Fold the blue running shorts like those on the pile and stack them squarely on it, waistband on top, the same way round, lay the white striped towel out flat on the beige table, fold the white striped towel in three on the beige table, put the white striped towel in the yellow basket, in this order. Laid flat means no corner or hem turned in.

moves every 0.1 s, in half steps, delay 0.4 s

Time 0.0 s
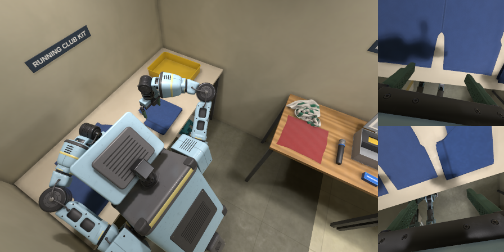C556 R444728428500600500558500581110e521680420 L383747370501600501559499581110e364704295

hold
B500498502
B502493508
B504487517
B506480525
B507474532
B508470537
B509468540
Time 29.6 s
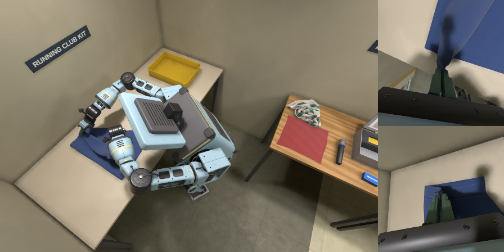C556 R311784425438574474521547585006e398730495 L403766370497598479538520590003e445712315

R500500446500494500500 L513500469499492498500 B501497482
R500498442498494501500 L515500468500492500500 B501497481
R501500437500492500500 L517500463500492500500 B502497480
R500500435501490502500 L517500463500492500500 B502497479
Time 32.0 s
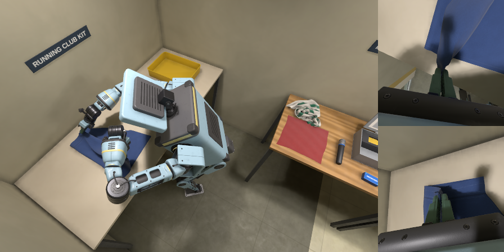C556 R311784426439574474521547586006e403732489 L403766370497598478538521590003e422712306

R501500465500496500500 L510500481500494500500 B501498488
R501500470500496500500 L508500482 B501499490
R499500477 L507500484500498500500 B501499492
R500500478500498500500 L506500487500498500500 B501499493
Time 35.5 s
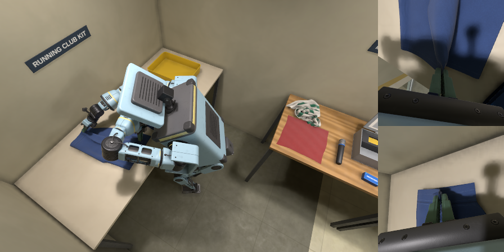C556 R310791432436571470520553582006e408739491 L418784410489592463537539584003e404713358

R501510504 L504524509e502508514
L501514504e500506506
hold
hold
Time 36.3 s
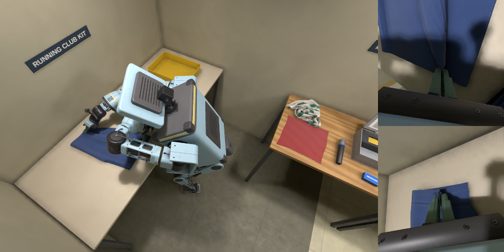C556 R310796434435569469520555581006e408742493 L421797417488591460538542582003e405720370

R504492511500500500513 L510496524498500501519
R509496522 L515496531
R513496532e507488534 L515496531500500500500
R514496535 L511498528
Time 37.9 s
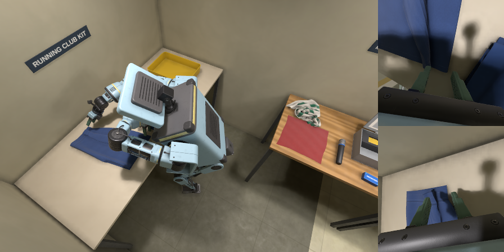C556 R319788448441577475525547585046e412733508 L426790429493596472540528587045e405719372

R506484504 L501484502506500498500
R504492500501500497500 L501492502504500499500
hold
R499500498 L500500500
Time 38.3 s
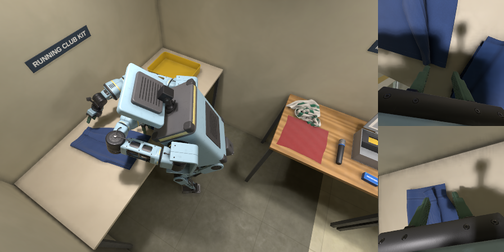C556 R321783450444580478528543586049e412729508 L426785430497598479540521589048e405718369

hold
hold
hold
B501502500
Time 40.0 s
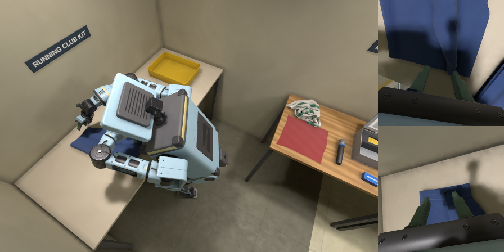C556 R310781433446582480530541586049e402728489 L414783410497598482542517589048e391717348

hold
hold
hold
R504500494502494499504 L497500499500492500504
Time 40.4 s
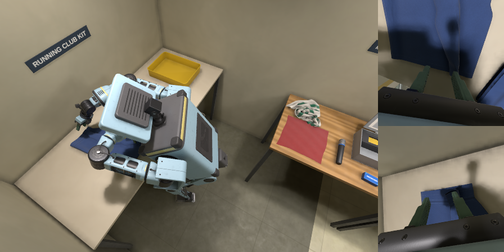C556 R309781433446582480531541586049e401728488 L414783410497598482543518589048e390717347

R508500488506486498508 L494500496503484501508
R512502482509480494500 L493500492503476503500
R513502480510476494505 L490500491503470503505
R514502477512472493500 L488502492503468503500
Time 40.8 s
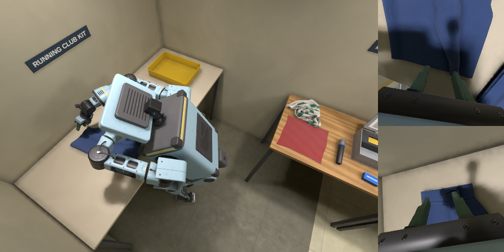C556 R309781432446582480531541586049e401728488 L413783410497598482542518589048e390717347

R515504479512472493504 L491502493503468501504
R514504481510472494500 L491502493503468501500
R514504481510472494504 L489502494503468503505
R514504481512474493500 L489502494503468503500
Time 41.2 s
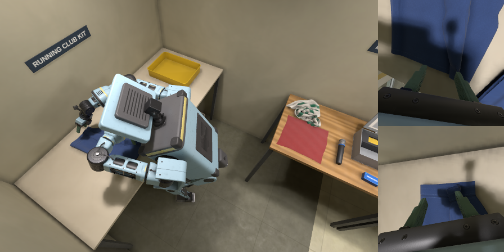C556 R311781429451584478519535592062e400728486 L412783408499599484527516595061e389717344

R514502481512474493505 L489502494503468503504
R514502481510472494500 L491502493503468503500
R514504486511472496504e493494477 L491502495503468503504e502492484
R512506487513474495500 L490502496503468503500
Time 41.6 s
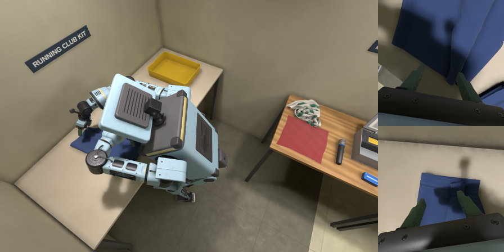C556 R314782425461589476500526596070e399728482 L409783407501599486502514599070e389718341

R512504487512474493505 L490504496503468503505
R514506486512472493500 L490504496503468503500
R512506487510474494504 L490504496503468503504
R511504489510474494500 L490504496503468503500
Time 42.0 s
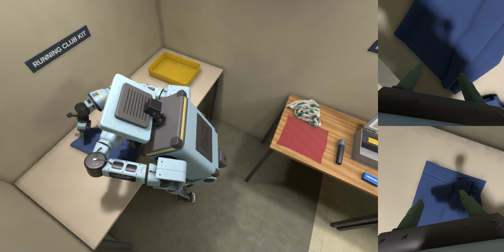C556 R317783421470592477481518596079e397728478 L407784406502599488478512597078e388717338

R511504491512474493505 L490506497503470503505
R511506491512472493500 L490506497503470503500
R511508491510472494504 L490506496503468503504
R510506492510474494500 L490506496503468503500
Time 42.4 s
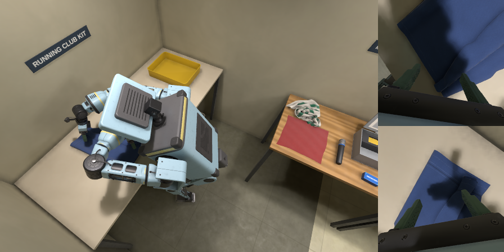C556 R320784418480596480461510591088e396729470 L404784405503600492452508587087e388717334

R510506492513474495505 L490506497503468503505e501496491
R510506494513474495500 L491506499503468503500e501492493
R510508494510474494504 L491506499503468503504
R509508496510472494500 L490508497503468503500
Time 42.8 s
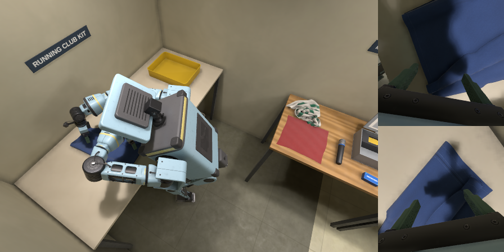C556 R323785416488598485442505582097e395729464 L402786404502600495432505573096e388717331

R507508497512472493504 L490508497503468503504
R507508497513474495500 L490508497503468501500
R509510496511474496500 L490510497503468501500
R507518497506472498500 L491518499503468501500
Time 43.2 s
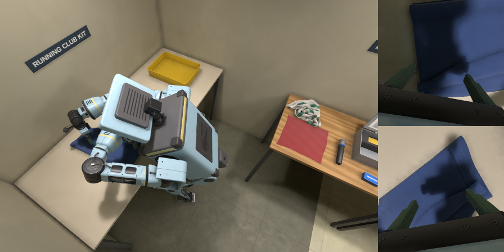C556 R325786414494599491429502571106e394730458 L401787404501600497418503557105e388716330

R506526498502472499500 L491526499501470502500
R504530499500476500500 L491530499500472500500
R503530497500478500500e500510500 L494530500500476500500
R503526497500482500500e499506498 L496526500501480502500
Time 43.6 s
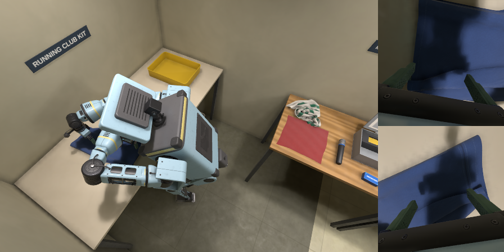C556 R327788414499600499416500554110e394731451 L398789403500600499406501535109e388717329

R504518499500488500500 L497520499500486500500
R503510501 L498510501500494500500
R498504501500498500500
hold
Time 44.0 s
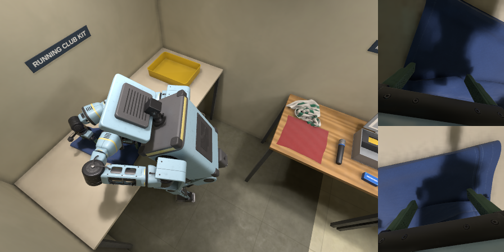C556 R328795413500600500407500537110e394734452 L396795403500600500401500514109e388720329

L500498500500500500500
L500500500
hold
R500502500 L500502500
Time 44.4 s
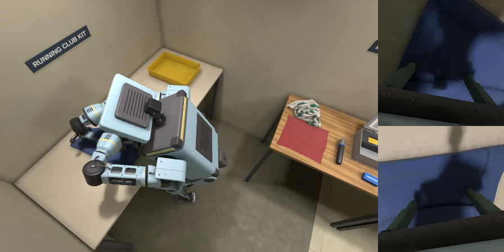C556 R328797413500600500405500531110e394735451 L396798403500600500400500508109e387721329

L500502500
R500504500 L502504499
R500504500
L500502500
R500502500 L500502500
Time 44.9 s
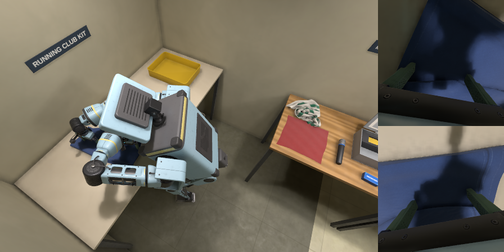C556 R328797413500600500405500532110e394735451 L396798403500600500400500508109e387722329

R500504500
R500504500 L500502500
R500504500 L500504500
hold
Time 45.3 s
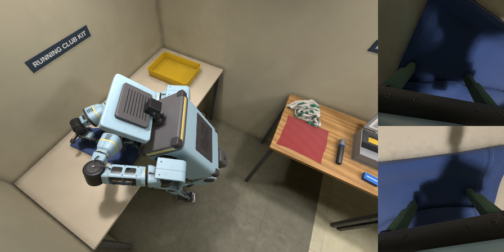C556 R328798413500600500405500532110e394735451 L396798403500600500400500508109e387722329

R500504500 L500502500
L500502500
R502504499
L500502500
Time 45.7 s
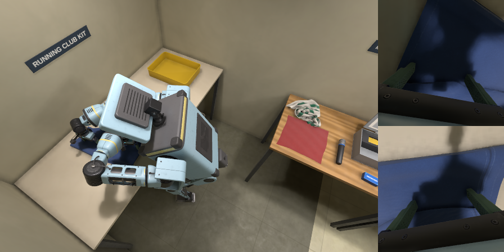C556 R328799413500600500405500532110e394736451 L396799403500600500400500508109e387722329

hold
hold
hold
hold
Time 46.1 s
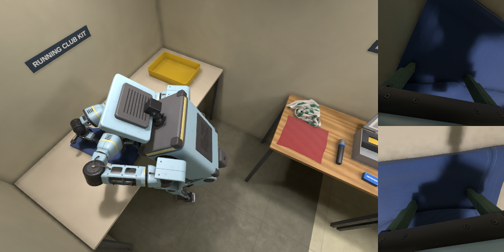C556 R328799413500600500405500531110e394736451 L396799403500600500400500508109e387722329

L500502500
R498502501
R498504501 L500502500
R500504500 L500502500
R502504499 L500504500
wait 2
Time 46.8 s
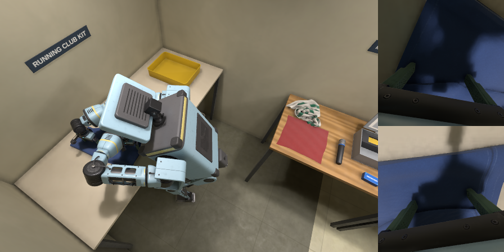C556 R328800413500600500405500532110e394736451 L396800403500600500400500508109e387723329

hold
hold
R500502500 L500502500
hold
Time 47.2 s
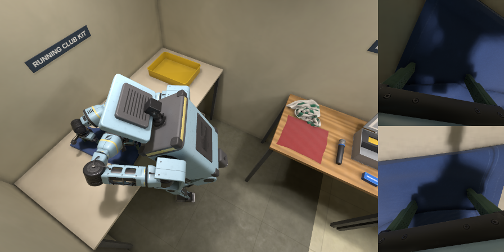C556 R328800413500600500405500532110e394737451 L396800403500600500400500508109e387723330

R500504500 L500504500
hold
R500504500
L498502501
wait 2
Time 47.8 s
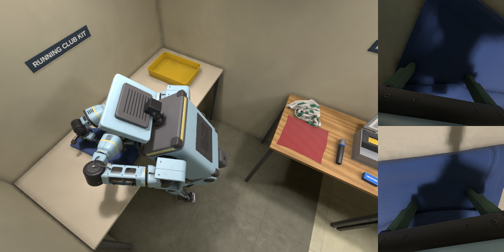C556 R328801413500600500405500532110e394737451 L396801403500600500400500508109e387723330

hold
R500496500 L500496500
R500492500 L500492500
R500492500 L500494500
R501494502499498498500 L501496502
R502498506 L502498506
R503500507500496500500 L502498510
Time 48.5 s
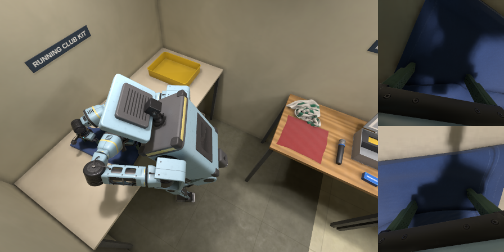C556 R328801413500600500405500532110e394737451 L396801403500600500400500508109e387723330

R503500512 L503500512500502500500
R503498514500498500500 L503500514
R504500516500496500500 L505500517
R506500519 L504500520500502500500
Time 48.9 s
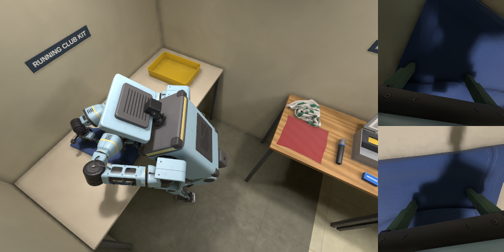C556 R328799413501600500405501531110e394736452 L396800404500600500400500508109e387723330

R507500523500498500500 L505500522
R506500526500496500500 L506500526
R507500527 L505500528
R508498529500496500500 L504500531500502500500
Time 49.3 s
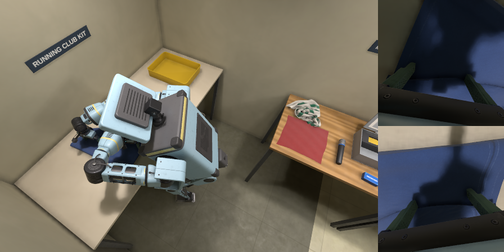C556 R329799417500600500404500528110e394736458 L397800407500600500400500509109e387723334

R508498529 L506500530
R508500525500498500500 L507500527
R506500521 L505500522
R505500517500498500500 L502500516
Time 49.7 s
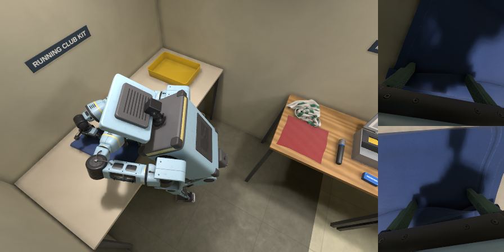C556 R331799422500600500403500525110e395735465 L398800413500600500400500510109e388724340

L501500508
R499500503
hold
hold
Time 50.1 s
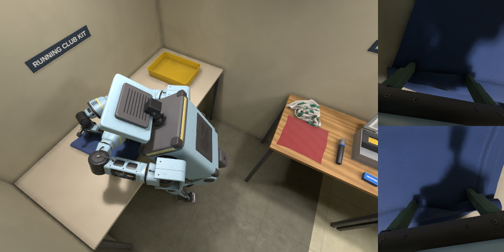C556 R332799427500600500403500524110e395735470 L399800418500600500401500511109e388725344

R502502506 L500500506500502500500
R505502513499498498500e503492512 L503500512
R506500521499496498500 L505500517500504500500
R506498526500496500500 L505500522
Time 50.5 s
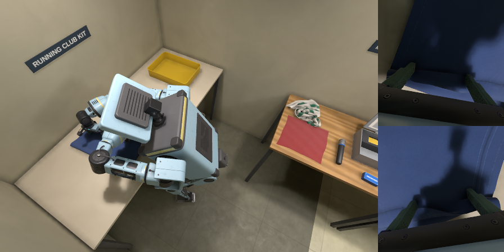C556 R332799428500600500403500523110e396735471 L400800419500600500401500511109e388725345

R507500527500496500500 L506500526500504500500
R506500526500494500500 L506500526500504500500
R507502527500494500500 L506500526500504500500
R506502526500496500500 L505500524501506502500
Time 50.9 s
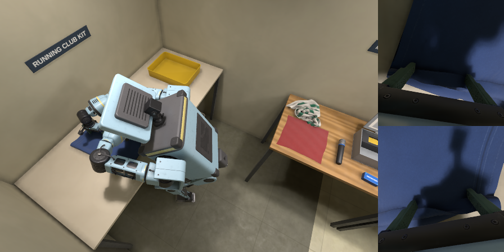C556 R333799432501600500402501521110e397733475 L400799422500600500401500513110e389725349

R507502527500496500500 L505500524
R507500527500496500500 L505502524502504499500
R507500527500494500500 L506502526502504499500
R506500526 L505500524500504500500
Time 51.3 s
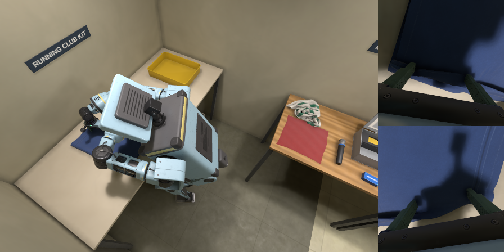C556 R335799437500600500402500518110e398733481 L401799427500600500401500516109e390726354

R505500524500496500500 L505500522500504500500
R505500522500496500500 L504502520500504500500
R504502516 L503502514
R502502510499498498500 L502500510500502500500
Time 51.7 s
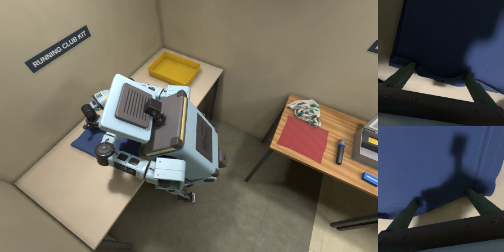C556 R336799443500600500401500514110e399733485 L403800432500600501402500519109e391727357

R502500506
R501500502 L501500502
hold
hold
